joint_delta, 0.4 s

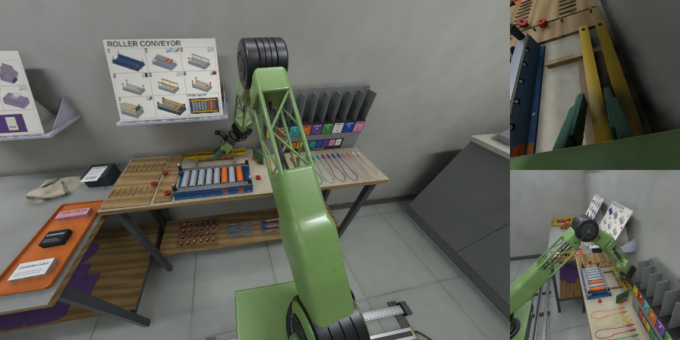R joints -9 45 100 68 51 46, 871 304 13, 0 73 -68, 100 0 0, 29. Torso joints 553. Base. Camera 23 182 627, 74 -11 -66, -15 -99 0

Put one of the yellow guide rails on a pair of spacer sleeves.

R499500500495496505483
